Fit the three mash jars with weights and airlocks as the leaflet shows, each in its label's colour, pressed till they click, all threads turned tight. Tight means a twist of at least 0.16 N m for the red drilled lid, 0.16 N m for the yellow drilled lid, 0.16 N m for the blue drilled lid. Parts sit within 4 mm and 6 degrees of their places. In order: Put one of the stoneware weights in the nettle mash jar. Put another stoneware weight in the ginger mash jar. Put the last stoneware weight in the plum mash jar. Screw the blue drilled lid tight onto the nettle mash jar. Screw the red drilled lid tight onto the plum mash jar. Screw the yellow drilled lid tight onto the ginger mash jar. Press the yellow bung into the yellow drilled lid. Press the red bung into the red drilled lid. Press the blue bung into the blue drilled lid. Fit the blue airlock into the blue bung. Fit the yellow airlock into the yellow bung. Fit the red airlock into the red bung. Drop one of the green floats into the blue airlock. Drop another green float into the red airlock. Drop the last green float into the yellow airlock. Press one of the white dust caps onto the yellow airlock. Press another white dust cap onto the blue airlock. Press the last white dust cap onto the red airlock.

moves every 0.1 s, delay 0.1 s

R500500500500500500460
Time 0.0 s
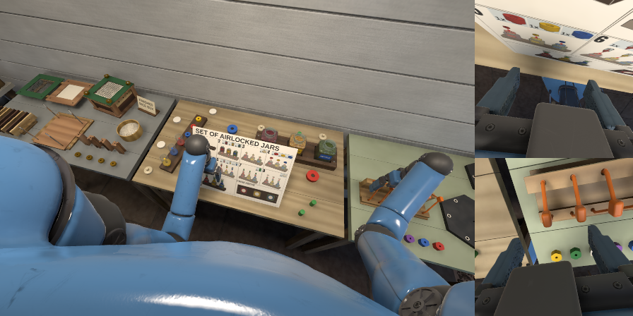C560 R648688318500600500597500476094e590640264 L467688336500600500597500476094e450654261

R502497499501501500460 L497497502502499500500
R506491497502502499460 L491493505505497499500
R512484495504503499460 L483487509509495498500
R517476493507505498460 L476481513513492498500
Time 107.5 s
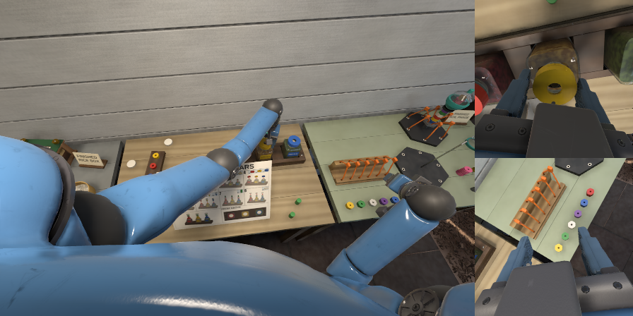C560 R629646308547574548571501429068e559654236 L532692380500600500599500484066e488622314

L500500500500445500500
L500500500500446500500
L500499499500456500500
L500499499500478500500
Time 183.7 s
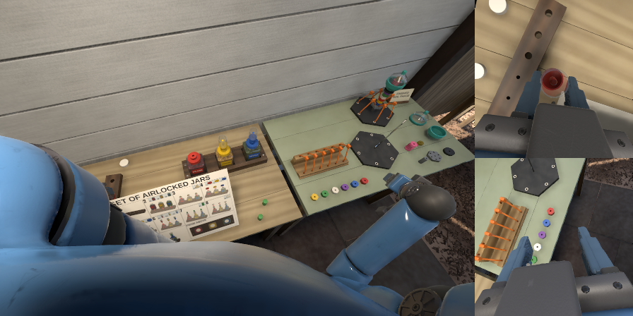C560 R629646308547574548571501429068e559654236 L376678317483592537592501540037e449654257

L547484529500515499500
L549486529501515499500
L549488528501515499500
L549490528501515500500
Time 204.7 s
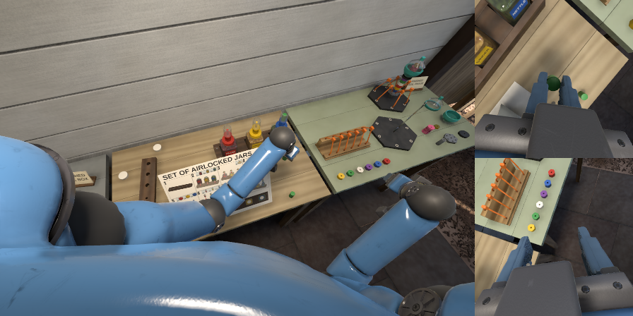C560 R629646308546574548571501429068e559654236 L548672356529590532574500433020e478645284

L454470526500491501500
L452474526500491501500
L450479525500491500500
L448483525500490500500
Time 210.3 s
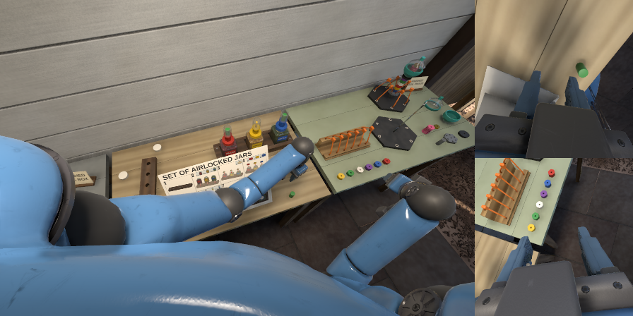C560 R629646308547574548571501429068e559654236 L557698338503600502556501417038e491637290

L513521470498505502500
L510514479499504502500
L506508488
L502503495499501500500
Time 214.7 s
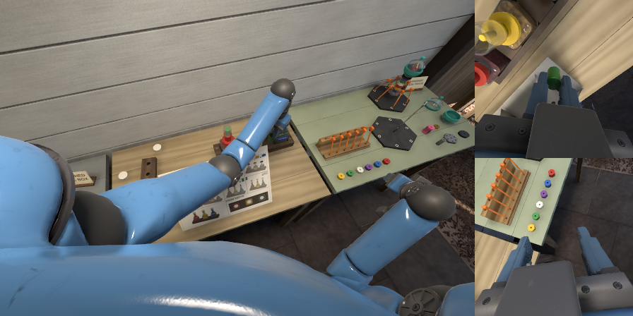C560 R629646308547574548571501429068e559654236 L532662377500600500579500439020e488621315

L477482539501493500500
L480489532501494500500
L485495524501495500500
L491498515
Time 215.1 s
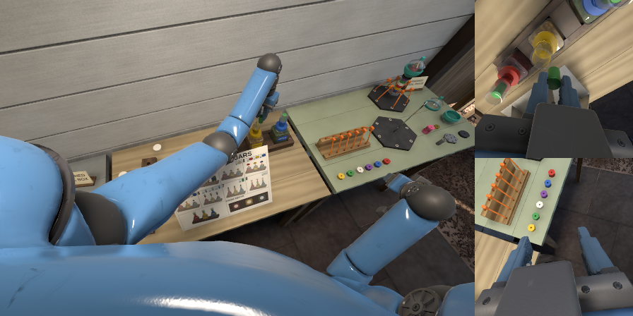C560 R629646308547574548571501429068e559654236 L524656391500600500585500447020e486613323

L496499506
L499500500500500500500
hold
hold
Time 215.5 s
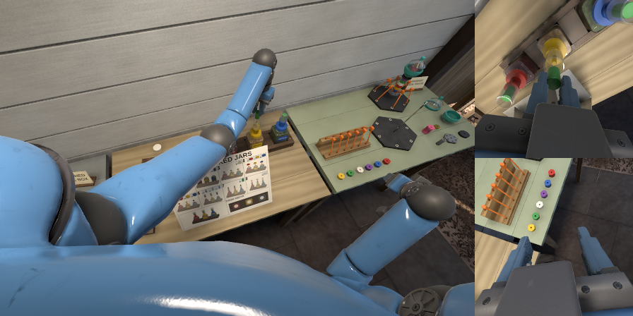C560 R629646308547574548571501429068e559654236 L521655396500600500586500449020e485611325

L501506500
L501512501
L500515501
L500516501
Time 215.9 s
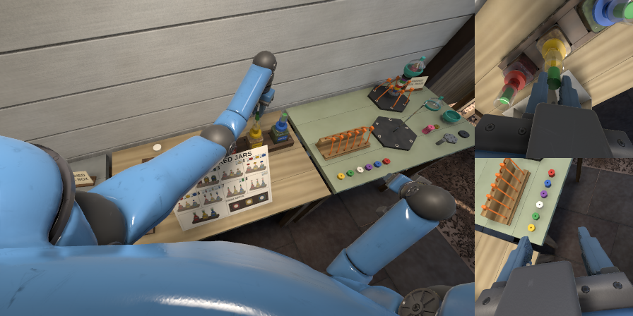C560 R629646308547574548571501429068e559654236 L521658396500600500586500449020e485611326

L500515500
L500512499
L500509499
L500505500
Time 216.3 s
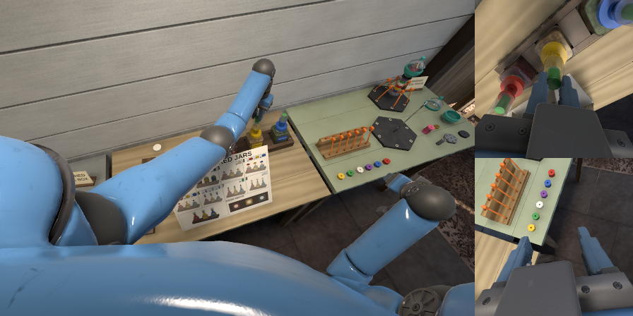C560 R629646308547574548571501429068e559654236 L521665396500600500586500449020e485612325

L500502500
hold
hold
hold
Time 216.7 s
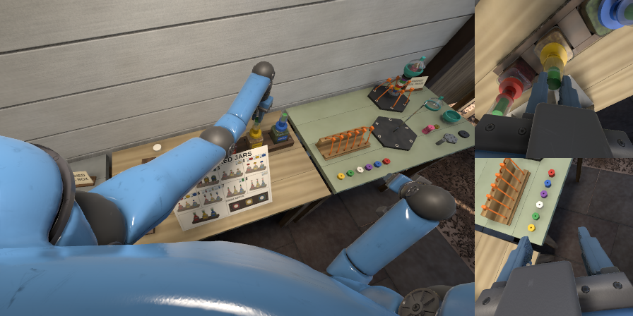C560 R629646308547574548571501429068e559654236 L521666396500600500586500449020e485612325

L500499500501500500540
L500499500501500500540
L500500500500500500540
L500500500500500500540
L500499500500500500526
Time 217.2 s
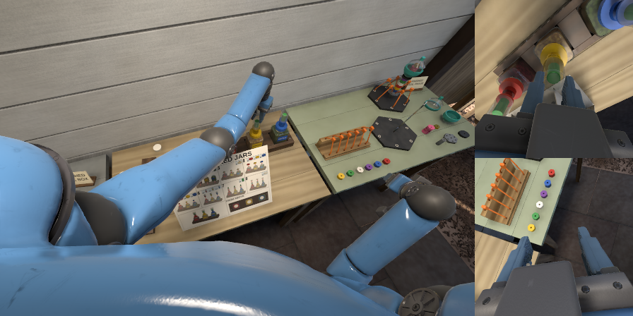C560 R629646308547574548571501429068e559654236 L521666396500600501586500449036e485612325

hold
hold
hold
L498497499
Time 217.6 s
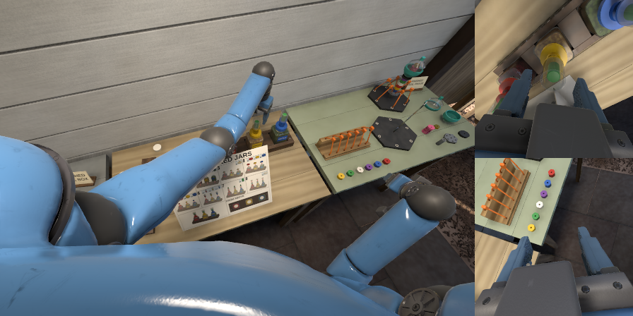C560 R629646308547574548571501429068e559654236 L521666396500600501586500449062e485612325

L494492500500499500500
L484491500501497499500
L471493500501495499500
L458496500501493499500
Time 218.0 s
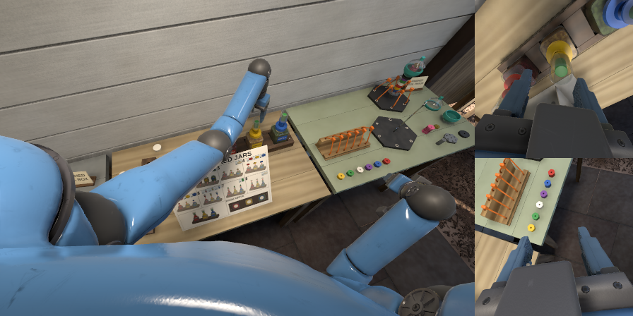C560 R629646308546574548571501429068e559654236 L516663396501600502588500452062e482614324

L449497500502491499500
L444500499502489499500
L443501498502489499500
L443502498502489500500
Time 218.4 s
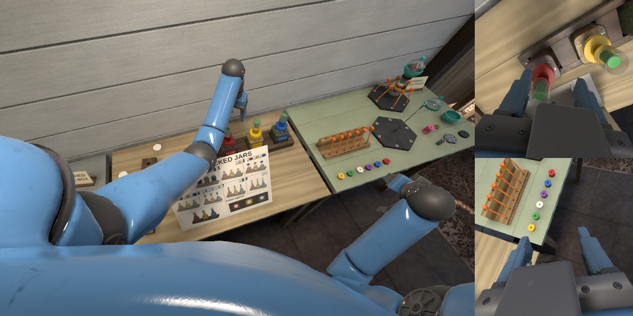C560 R629646308546574548571501429068e559654236 L494662396502600505594500465062e471624320

L444504497502489500500
L444505496501489500500
L444507495501488500500
L445508493500487501500
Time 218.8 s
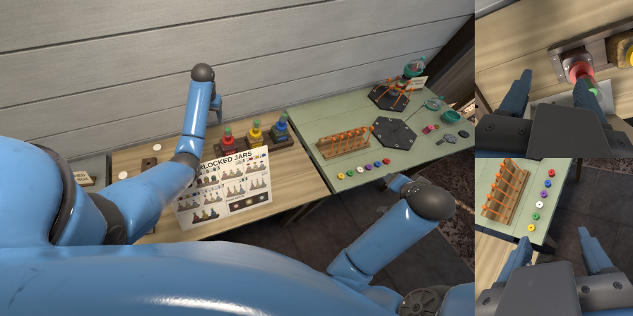C560 R629646308546574548571501429068e559654236 L468664395502600508598500482062e458632316

L445510490500486501500
L445511489500486500500
L446512486499486500500
L447512483498486500500
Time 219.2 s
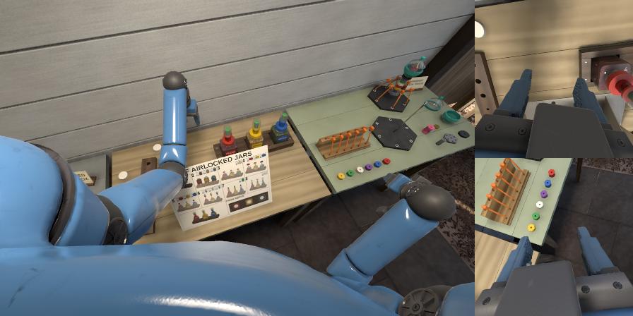C560 R629646308546574548571501429068e559654236 L443669390500600508600500503062e448636311

L448512481498485500500
L449512478498485501500
L451511475498485501500
L453512471498485500500
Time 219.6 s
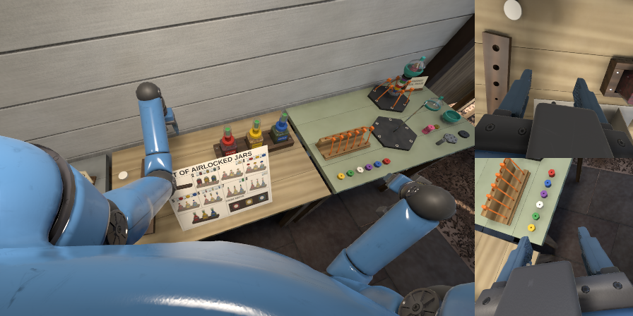C560 R629646308546574548571501429068e559654236 L420675381499600505597500526062e439639305

L455513468498485499500
L458514465498485499500
L461516462499485500500
L465518460499486500500
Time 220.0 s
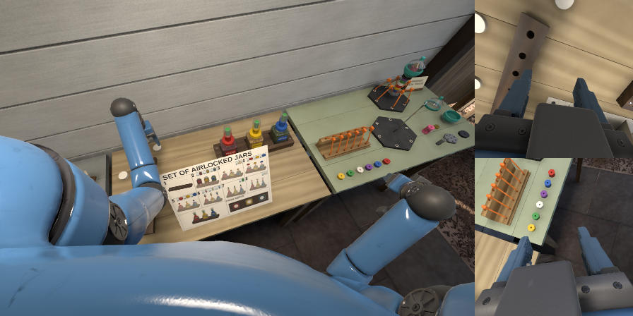C560 R629646308546574548571501429068e559654236 L401681366500600502588500548062e433643296

L468519458499486500500
L471521456499487500500
L475523455499488500500
L477523454499488500500
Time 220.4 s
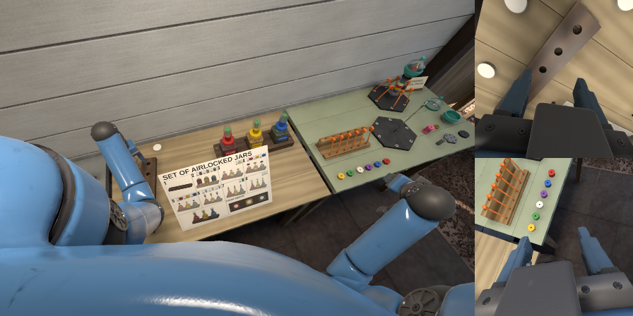C560 R629646308546574548571501429068e559654236 L387690347500600501576500565062e431648284

L478524454499488500500
L479525454500489501500
L479525454500489501500
L481523456500490500500
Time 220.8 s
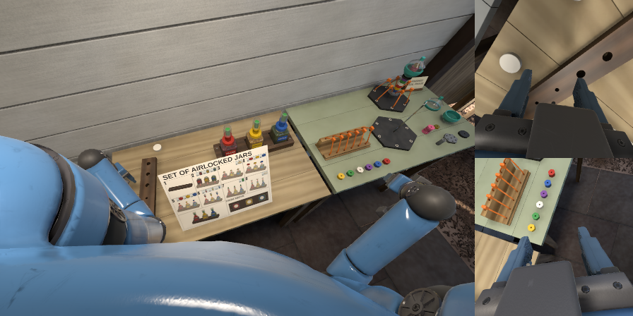C560 R629646308546574548571501429068e559654236 L377701327500600500563500578062e434651273

L483522460500491500500
L486518468499492501500
L489513477499494501500
L493507486
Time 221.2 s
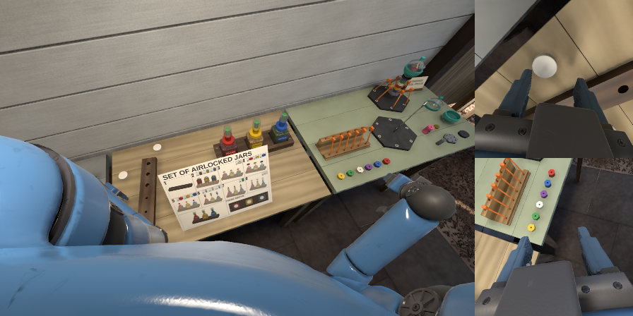C560 R629646308547574548571501429068e559654236 L370710311500600500552500585062e436652266

L498503494500499500500
hold
hold
L500508501
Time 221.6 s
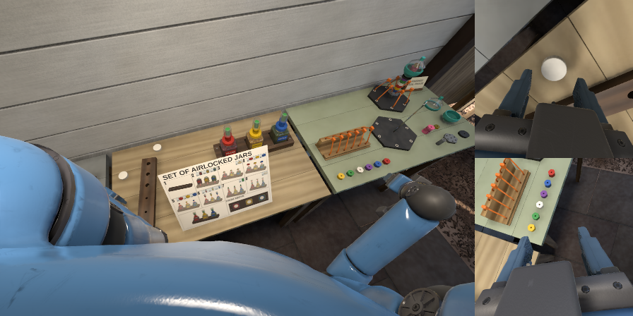C560 R629646308547574548571501429068e559654236 L368711308500600500551500586062e436653265

L500516501499500500500
L499520500
L499520500
L500515500
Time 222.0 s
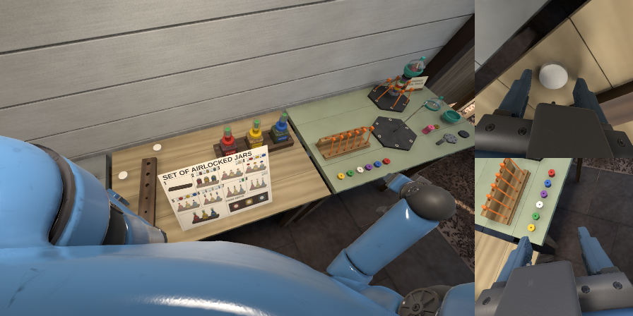C560 R629646308547574548571501429068e559654236 L368719308500600499551501586062e436652266

L500509500
L500504500
hold
L500500500
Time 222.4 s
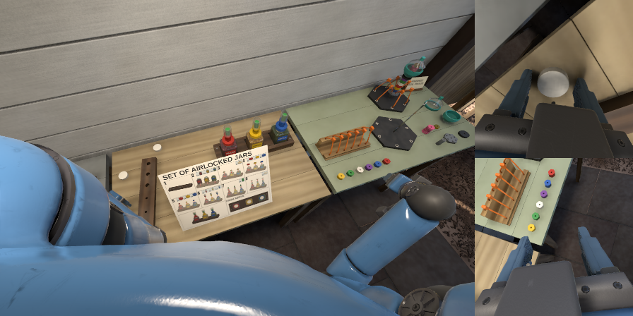C560 R629646308547574548571501429068e559654236 L368722308500600499551501586062e435652266

hold
L500500500500500500470
hold
hold
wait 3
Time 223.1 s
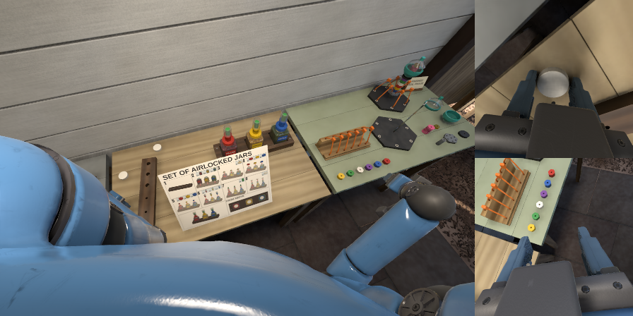C560 R629646308547574548571501429068e559654236 L368722308500600499551501586043e435652266

L500498500
L500492500
L501484502500501500500
L503475508500502500500
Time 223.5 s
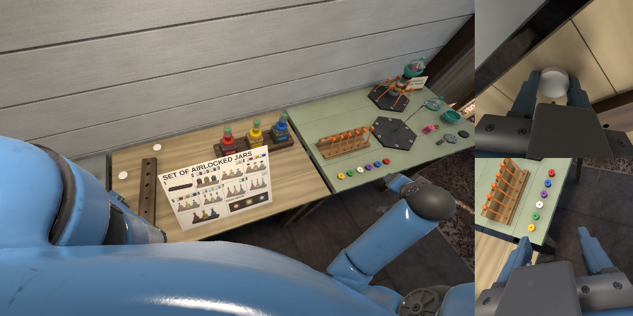C560 R629646308547574548571501429068e559654236 L368721308500600499551501586043e435652266

L507467516500504500500
L512464528501507500500
L516463538501509500500
L520466543500510500500
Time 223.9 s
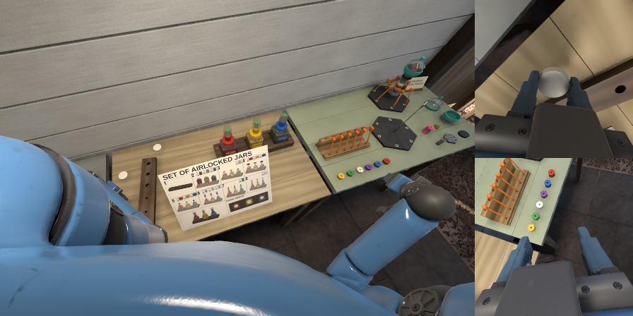C560 R629646308547574548571501429068e559654236 L372705318499600500558500582043e435652269

L522469546501510500500
L523472547501511500500
L524474547501512501500
L526476547501512501500
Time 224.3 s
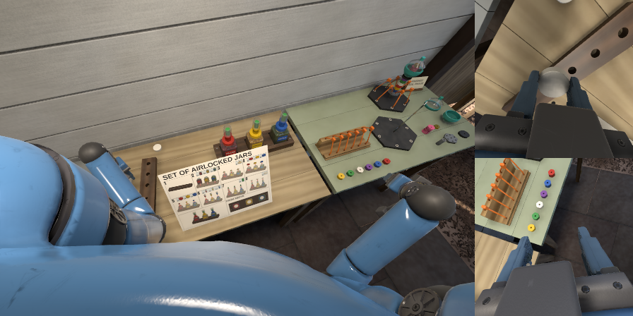C560 R629646308547574548571501429068e559654236 L383692338498600501570501571043e433650278

L527477546501512500500
L530479545501513500500
L532481545501513500500
L535483544501513500500
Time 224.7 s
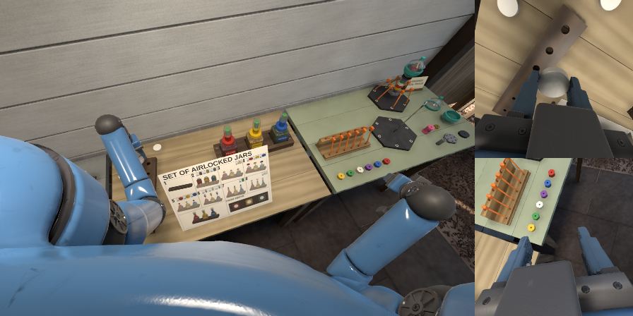C560 R629646308547574548571501429068e559654236 L395682359497600503583501556043e433645291

L538484542502514500500
L542485538502515500500
L545486535501515500500
L548488531501514500500
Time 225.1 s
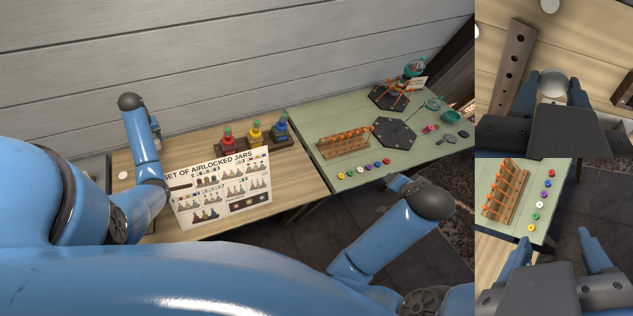C560 R629646308547574548571501429068e559654236 L411676375497600505592501539043e436642300

L550488527501514500500
L553489523501515499500
L555490519501515499500
L556491515501514500500
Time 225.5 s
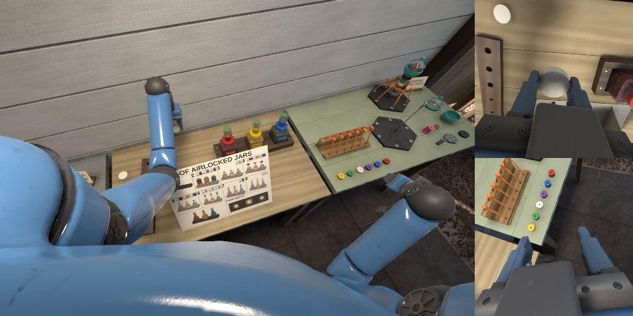C560 R629646308547574548571501429068e559654236 L436670389499600506599500514043e446636310

L556490512500514500500
L557491509500514499500
L557491508500513499500
L558491506499513500500
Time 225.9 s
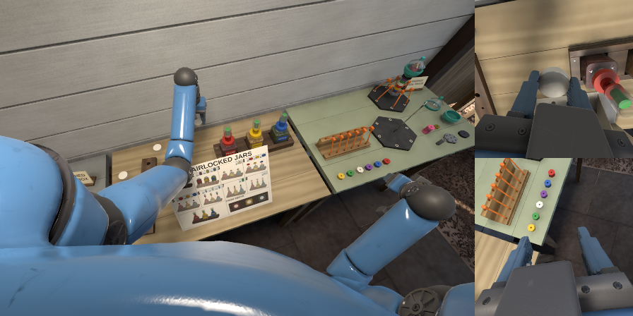C560 R629646308547574548571501429068e559654236 L459667393500600507600500495043e453634314

L558490505498514500500
L558491504498514500500
L558492502499513500500
L558492501499513500500
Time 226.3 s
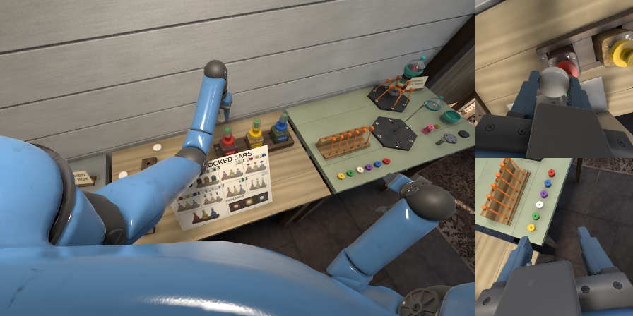C560 R629646308547574548571501429068e559654236 L485663396501600504597500475043e465627319

L557493500498513500500
L552494500498511500500
L545495500499510500500
L535496500499508500500
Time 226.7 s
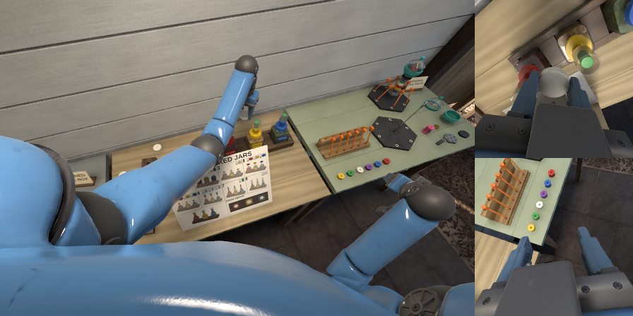C560 R629646308547574548571501429068e559654236 L509660396500600501590500457043e478618323

L524497499499505500500
L512499499
hold
L499500500
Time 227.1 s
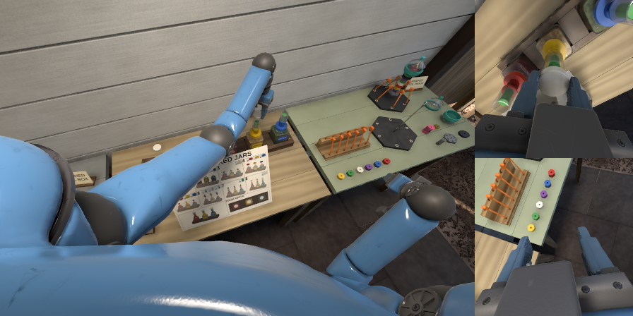C560 R629646308546574548571501429068e559654236 L521659396500600500586500449043e485611325

hold
hold
L500506501
L499512501501501500500
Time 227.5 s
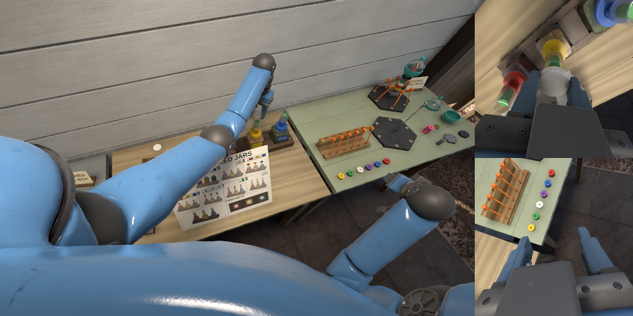C560 R629646308547574548571501429068e559654236 L521659396500600500586500449043e485611325

L499514500
L499514500
L500511500
L500509500
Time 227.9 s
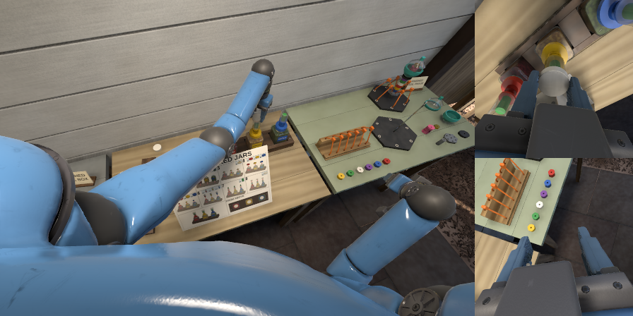C560 R629646308547574548571501429068e559654236 L521665396500600500586500449043e484612325

L500510500
L500512500
L499517500
L499521500
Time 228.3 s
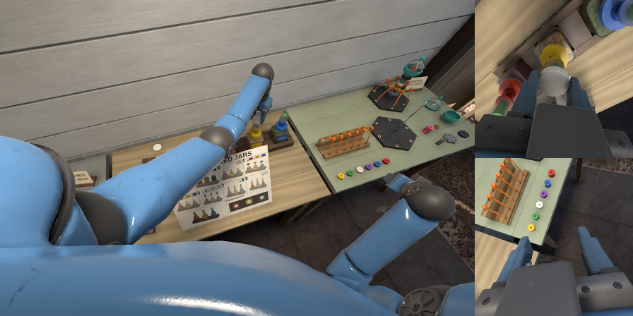C560 R629646309547574548571502429068e559654237 L521668397500600501586500449043e485612326

L498522500
hold
hold
L498520500
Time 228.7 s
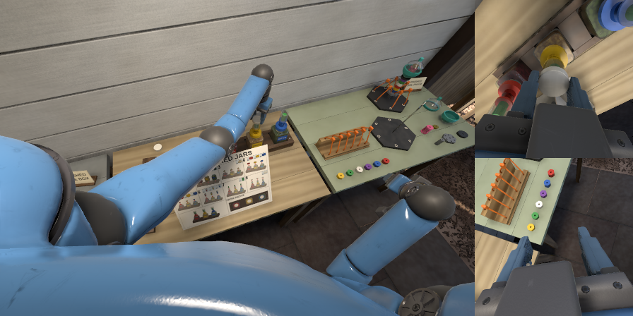C559 R629646309547574548571502429068e559654238 L522668398501600503586500449043e485612327

L498514500
L498507500
L499502500
L499499500
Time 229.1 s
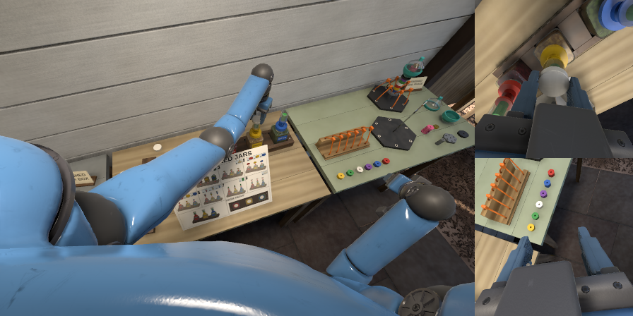C559 R629646309547574548571502429068e559654237 L521668397501600502586500449043e484612326

hold
L499499499
L499499499500500500500
hold
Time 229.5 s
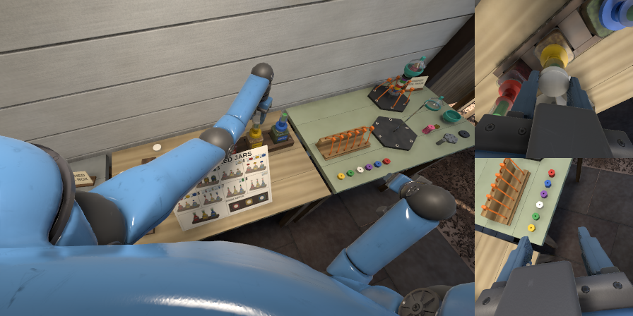C560 R629646308547574548571501429068e559654236 L521668396501600501586500449043e484613324

hold
L499499500499500500520
hold
hold
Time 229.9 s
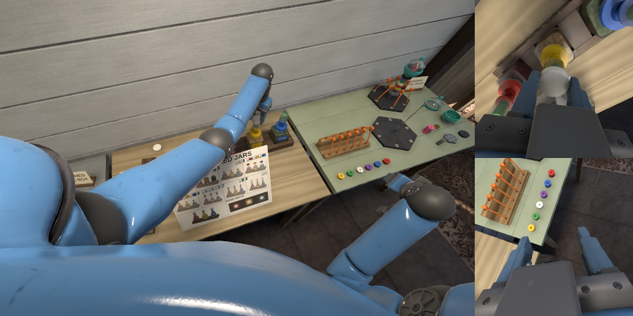C560 R629646308546574548571501429068e559654236 L521668396501600501586500449043e484613324

hold
hold
hold
L501499500
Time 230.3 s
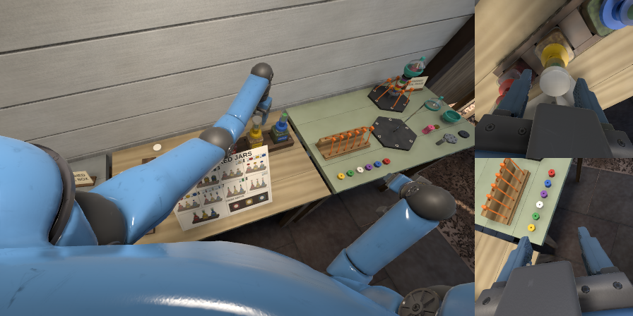C560 R629646308547574548571501429068e559654236 L521668396501600500586499449063e484612325

L501493500
L498486500
L485485500501498500500
L470488500502497499500
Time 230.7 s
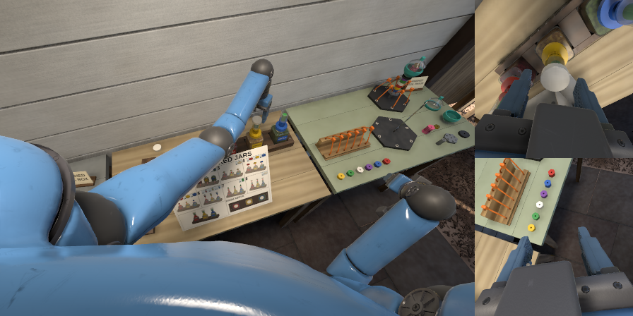C560 R629646308546574548571501429068e559654236 L520663396501600501586500449063e484612325

L456494500502496498500
L447498501503496498500
L444503503503495499500
L445506504503495499500
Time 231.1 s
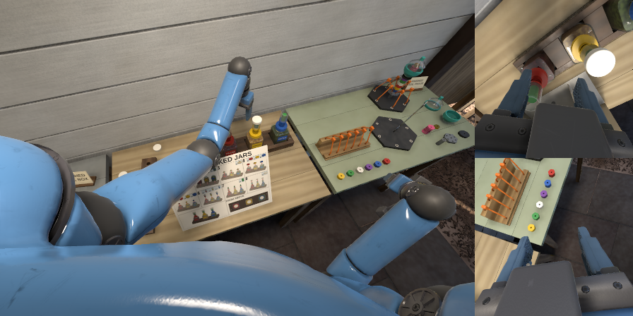C560 R629646308546574548571501429068e559654236 L500661397503600505589499454063e474622322

L447508505503495499500
L447510505503495499500
L447513506503495499500
L447515507503495499500
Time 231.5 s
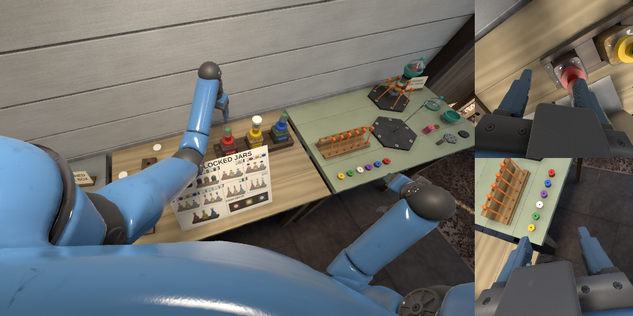C560 R629646308546574548571501429068e559654236 L475665399505599510592499462063e461629318

L448516507504495499500
L448517506504495499500
L448518505504495499500
L449519504503495499500
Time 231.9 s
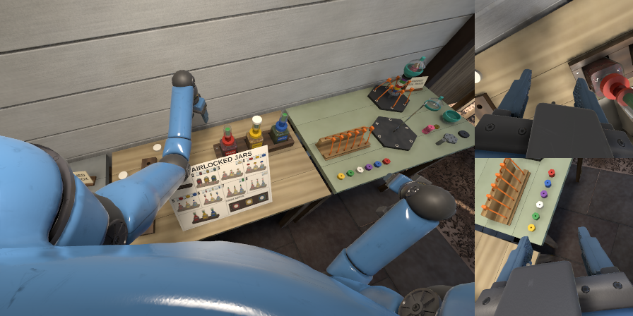C560 R629646308546574548571501429068e559654236 L452673402506599516595499469063e450633315

L450520504503495499500
L449520503504495500500
L449522501505494500500
L451524500505494499500
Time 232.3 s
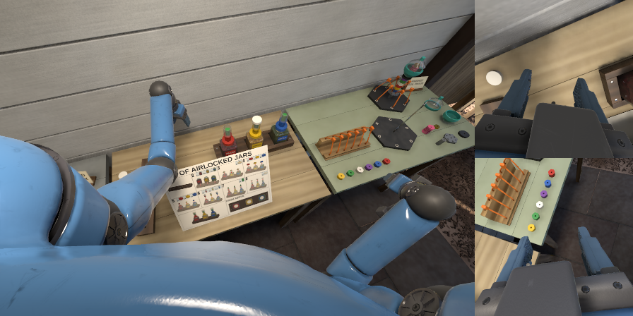C560 R629646308546574548571501429068e559654236 L429682404506598521597499476063e441634313

L452526498505494499500
L453527496506494500500
L455529493507493500500
L457531490507493499500
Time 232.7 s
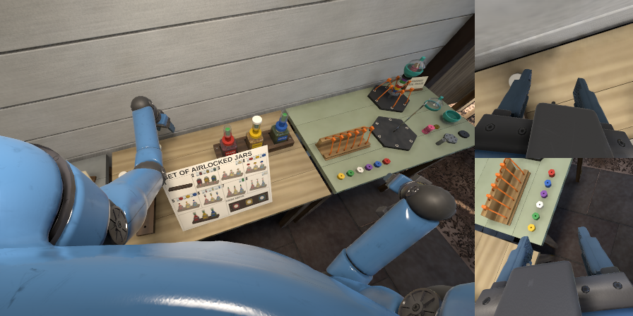C560 R629646308546574548571501429068e559654236 L408694403505595530599499486063e432634310

L463529487507493499500
L470526486508493500500
L480521487507494501500
L487515490504495501500
